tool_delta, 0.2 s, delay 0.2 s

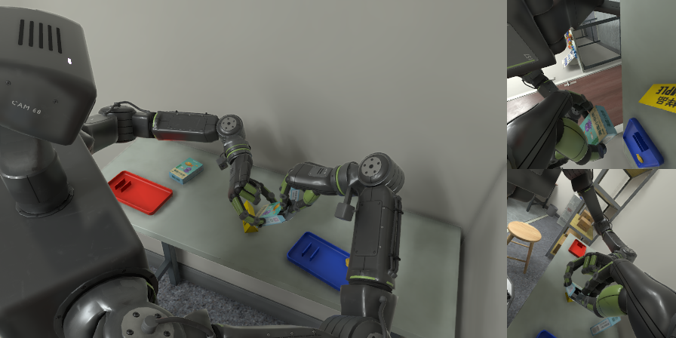R 87 610 597, -27 95 17, -81 -32 49, 0, tips 17 39 125, 25 54 126, 7 51 127, -10 43 56, -22 42 51. L 39 662 626, 76 44 -48, 54 -1 84, 51, tips 15 -14 124, 24 -80 125, 6 -80 125, -10 -43 56, -22 -42 51. Base. Camera 773, 1 65 76, 100 -1 0

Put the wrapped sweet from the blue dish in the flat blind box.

R499500503498500500526t498486499i499515500m499518499r500497509l501497506 L500500500500500500485t500483498i499507499m499509498r500500500l500500500 B500500500
